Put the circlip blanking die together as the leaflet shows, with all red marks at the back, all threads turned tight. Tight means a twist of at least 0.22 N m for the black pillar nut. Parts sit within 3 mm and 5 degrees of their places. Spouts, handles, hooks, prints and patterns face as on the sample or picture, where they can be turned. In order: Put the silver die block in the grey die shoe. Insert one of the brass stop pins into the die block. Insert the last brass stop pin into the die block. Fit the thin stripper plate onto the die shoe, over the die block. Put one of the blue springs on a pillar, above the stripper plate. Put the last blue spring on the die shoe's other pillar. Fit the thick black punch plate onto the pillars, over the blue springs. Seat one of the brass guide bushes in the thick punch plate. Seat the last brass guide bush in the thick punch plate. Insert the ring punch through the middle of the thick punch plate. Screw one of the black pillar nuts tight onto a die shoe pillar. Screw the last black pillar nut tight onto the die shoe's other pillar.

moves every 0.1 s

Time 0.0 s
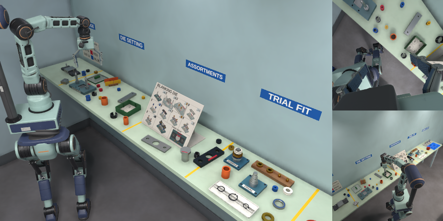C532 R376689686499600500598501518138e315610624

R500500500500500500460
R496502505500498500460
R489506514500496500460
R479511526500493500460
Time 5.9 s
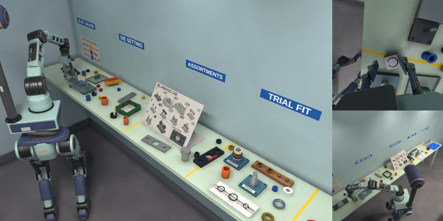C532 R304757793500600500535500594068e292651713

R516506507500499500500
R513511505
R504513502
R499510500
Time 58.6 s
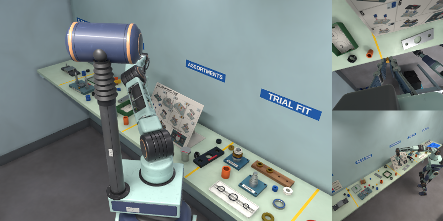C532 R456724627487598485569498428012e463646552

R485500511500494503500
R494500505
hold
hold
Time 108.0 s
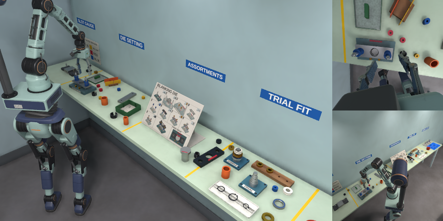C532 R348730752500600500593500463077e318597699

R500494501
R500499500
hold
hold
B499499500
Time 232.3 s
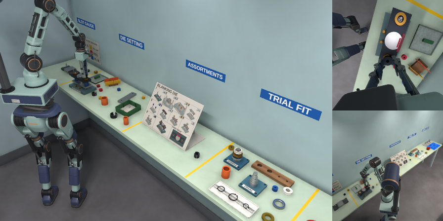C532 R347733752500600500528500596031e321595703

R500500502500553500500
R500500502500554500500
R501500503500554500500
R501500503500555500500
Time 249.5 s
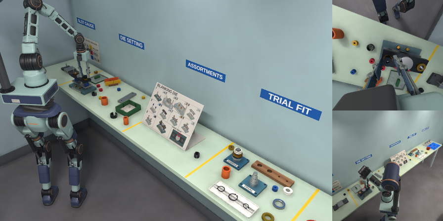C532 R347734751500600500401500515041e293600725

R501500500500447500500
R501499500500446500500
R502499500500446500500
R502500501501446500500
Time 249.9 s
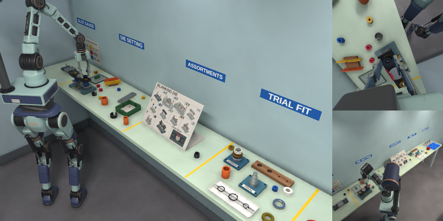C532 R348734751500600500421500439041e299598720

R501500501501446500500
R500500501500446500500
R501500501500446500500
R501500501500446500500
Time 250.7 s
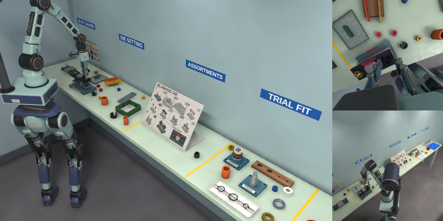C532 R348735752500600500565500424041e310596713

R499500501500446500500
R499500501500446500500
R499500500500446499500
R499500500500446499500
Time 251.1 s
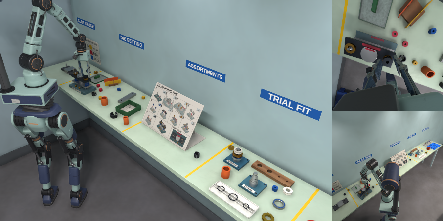C532 R348735752500600500600500494041e314596710

R499500500500446500500
R499500500500446500500
R499500500500446500500
R499500500500446500500
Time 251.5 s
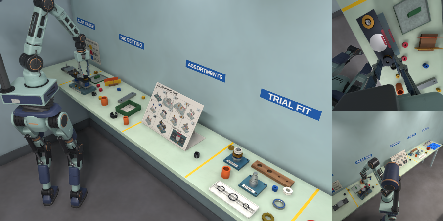C532 R347735752500600500573500569041e318596707

R499500500500446500500
R499500499500448500500
R499500499500457500500
R500500499500468500500
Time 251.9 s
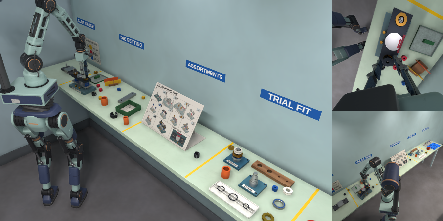C532 R347735752500600500517500599041e322596704

R500500500500482500500
hold
R500500500
hold
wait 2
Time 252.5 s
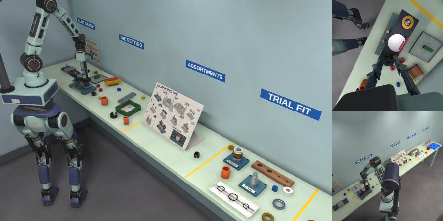C532 R347735752500600500501500600041e323596703

R500500500500514500460
R500500501500529500500
R500500501500540500500
R501500502500547500500
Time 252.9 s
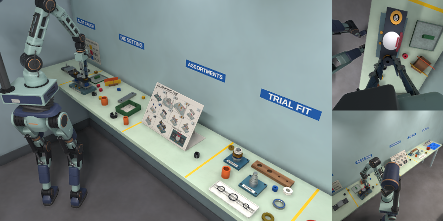C532 R347735752500600500537500593031e321596705

R501500502500551500500
R501500501500551500500
R501500501500551500500
R502500501500551500500
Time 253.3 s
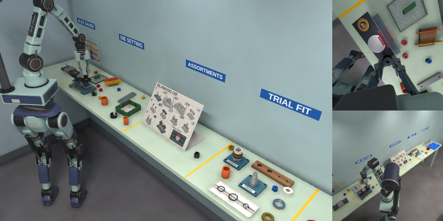C532 R347735752500600500591500541031e316595708

R502500501500550500500
R502500501500551500500
R502500500500551500500
R502500500500551500500
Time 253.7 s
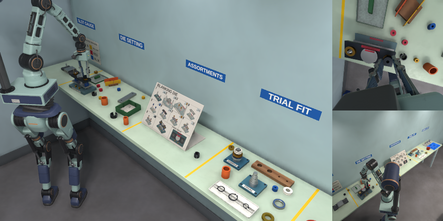C532 R347735752500600499594500467031e313596711

R502500500500551500500
R502500499500552500500
R502500499500552500500
R502500499500552500500
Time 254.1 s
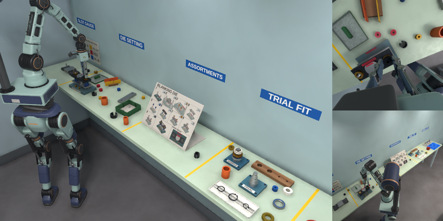C532 R348735752500600499545499411031e309596714

R502500499500551500500
R502500498500551500500
R501500498500551500500
R501500498500552500500
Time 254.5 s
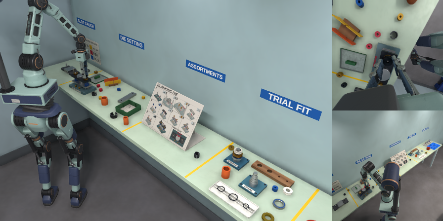C532 R348735752500600500471500404031e304597717

R500500498500552500500
R500500498500552500500
R500500498500552500500
R500500498500550500500
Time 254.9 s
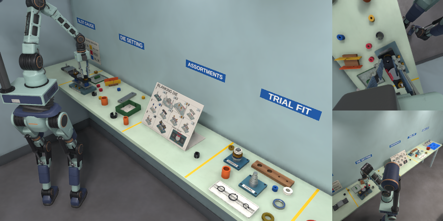C532 R348735751500600500418500442031e299598721

R500500499500539500500
R500500499500527500500
R500500499500515500500
hold
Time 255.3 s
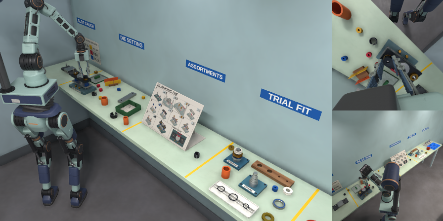C532 R348735751500600500401500486031e296599723

hold
hold
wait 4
R500500499499504500513
hold
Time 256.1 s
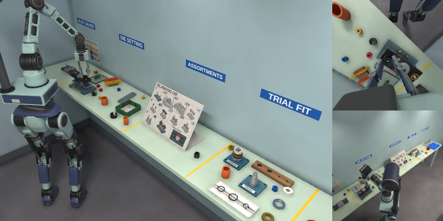C532 R348735751500600500401500488034e296599723

R500500499500503500500
hold
hold
hold
R500496501500499500500
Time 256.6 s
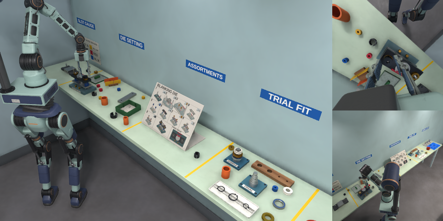C532 R348735751500600500401500490044e296599723

R500487502500497500500
R499484508500491500500
R496490517500482500500
R494497524500473500500
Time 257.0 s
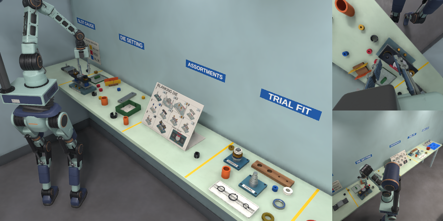C532 R347730755500600500403500475044e295598721

R494500529500468500500
R493500530500465500500
R492500531500465500500
R493500531501465500500
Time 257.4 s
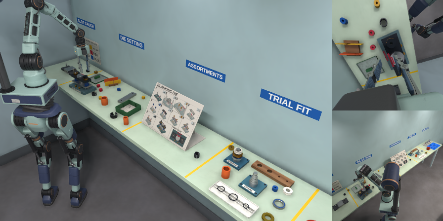C532 R344730768500600499427500431044e296600724

R493500531501465500500
R493499531501465500500
R492500531500464500500
R493500531500464500500
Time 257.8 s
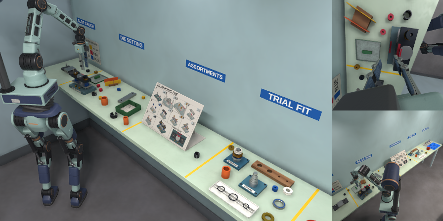C532 R341729781500600499472499404044e299603729

R493500531501465500500
R493500531501465500500
R493500531501465500500
R493500531501465500500
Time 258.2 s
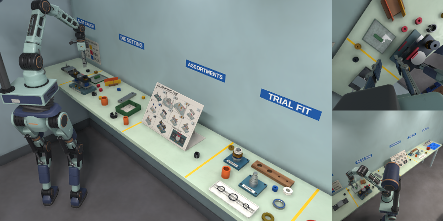C532 R338730795500600500525500403044e302608734

R493500530500465500500
R493500531500464500500
R493500531501465500500
R493499530501465500500
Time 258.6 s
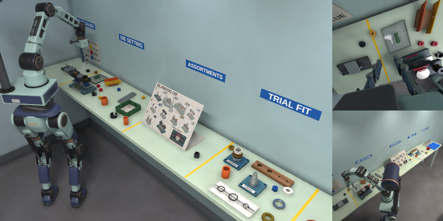C532 R335730806500600499566499425044e305614740

R493499530501465500500
R494500531501465500500
R494500531501465500500
R493500531500465500500
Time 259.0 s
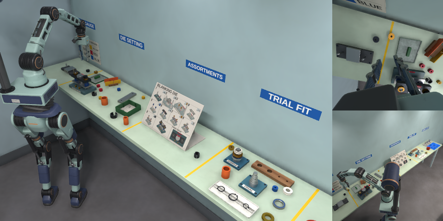C532 R332729821500600500597500475044e309622746

R493500531500465500500
R494502531501465500500
R494503531501465500500
R494515528501468500500
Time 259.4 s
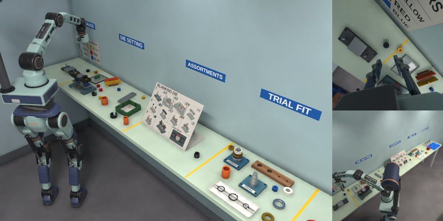C532 R329730835500600499596500527044e311634753

R495537523501473500500
R497551515501483500500
R498553507501492500500
R499543502
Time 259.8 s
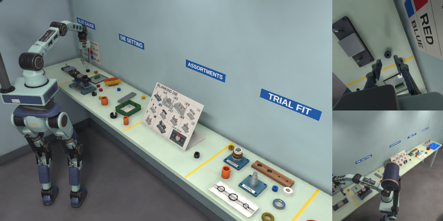C532 R328749842500600499585500553044e312652760

R500531500
R500518500
R500508500
R500502500
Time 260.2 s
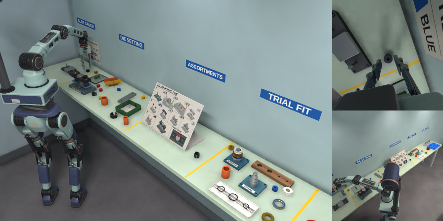C532 R328758842500600500585500553044e313656761

hold
hold
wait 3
R500501500500498500500
R500503500500495500500
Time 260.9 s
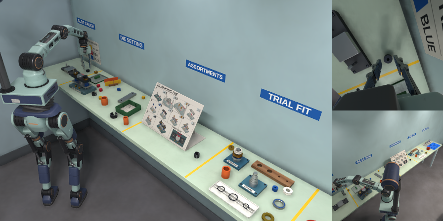C532 R328758842500600500585500553044e313656761

R501505500500492500500
R501507500500491500500
R501510500
R500511500500498500500
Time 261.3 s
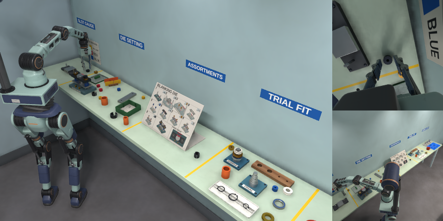C532 R328761842500600500578500563044e313659761

R500508500
hold
hold
hold
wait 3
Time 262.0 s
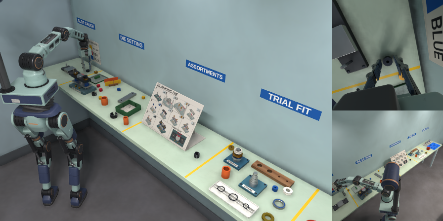C532 R328763842500600500578500563044e313660762

R500500500500500500460
R500500500500500500460
R500501500500500500460
R500501500500500500468
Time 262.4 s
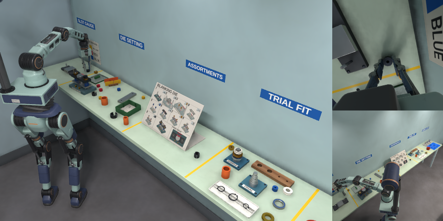C532 R328763842500600500578500563031e313660762

hold
hold
R500495500
R500486500
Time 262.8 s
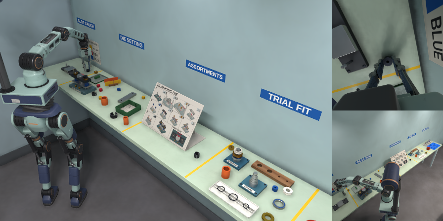C532 R328762842500600500578500563031e313659761

R500471500
R500457499
R500447499
R500440497499498500500
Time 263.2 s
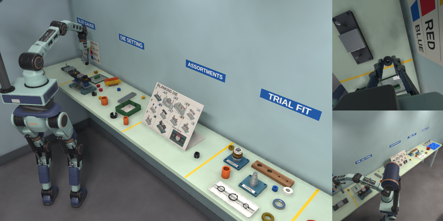C532 R328743841500600500578500563031e313649759

R499443489499490500500
R498453477500479500500
R497470466500471500500
R496486461500466500500
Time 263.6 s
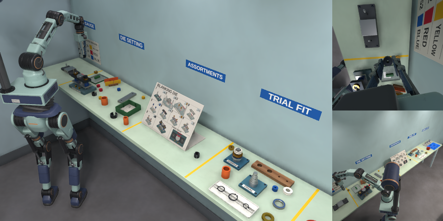C532 R327725830500600501553499585031e314629749

R496498460499465500500
R496501460499464500500
R496500460499465500500
R496499459499464500500
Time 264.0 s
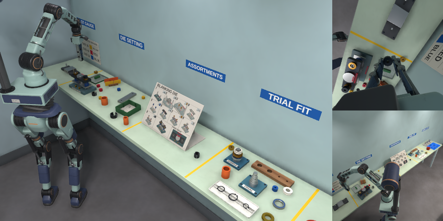C532 R325726813500600500502500600031e317615737

R496499460499465500500
R497500461500465500500
R497500461500465500500
R497499460499465500500
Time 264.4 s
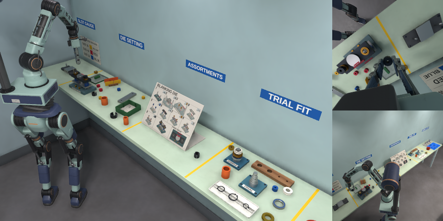C532 R324726795500600501451499587031e320606725

R496499460499465500500
R496500460499464500500
R497500461499466500500
R497500466499470500500
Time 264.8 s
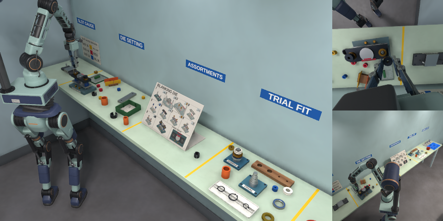C532 R322725778500600500415500552031e321599713

R498500473500476500500
R498500481500483500500
R499500489499490500500
R500500495499496500500
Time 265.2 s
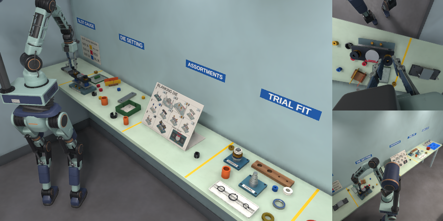C532 R321726771500600500405500531031e320596706

hold
R500499500500500500500
hold
hold
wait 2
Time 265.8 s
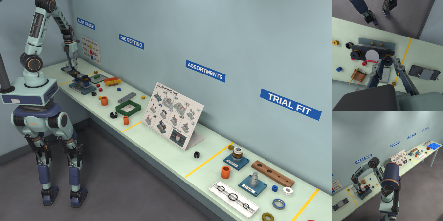C532 R321725771500600500405500531031e320596706

R502509504
R503517507
R503518507
R502513504
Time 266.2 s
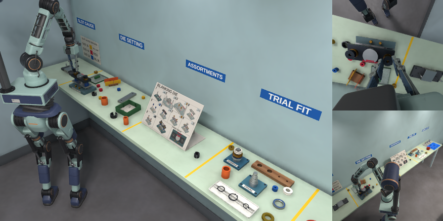C532 R322732773500600499405500531031e323599711

R501509501
R500507500
hold
hold
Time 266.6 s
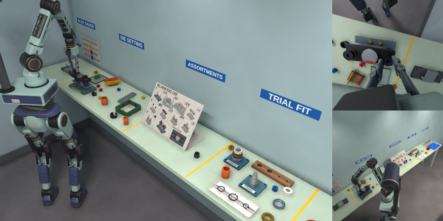C532 R323733773500600499405500531031e324600713

R500502500501515500500
R499502501500531500500
R499502501500543500500
R499502501500552500500
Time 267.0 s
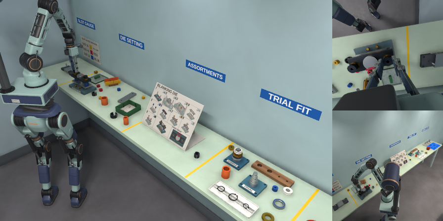C532 R323733773500600500424500565031e321600714

R499502502500555500500
R499502502500556501500
R500502502500556501500
R500502502500555500500
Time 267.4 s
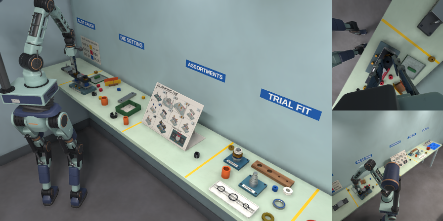C532 R323733774500600499506501600031e314599716

R500502502500555500500
R501502502500556500500
R501502502500556500500
R501502502500556500500
